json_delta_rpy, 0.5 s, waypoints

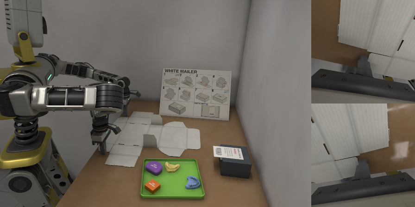R 292 -55 12, 0 0 -100, -37 -93 0, 0. L 433 300 13, 0 0 -100, -37 -93 0, 0. Base. Camera 336 -946 641, 21 89 -41, 97 -23 -1

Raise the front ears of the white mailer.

{"right": {"position": {"x": 0.3, "y": 2.6, "z": -0.7}}, "left": {"position": {"x": 0.0, "y": -0.5, "z": -0.8}}}
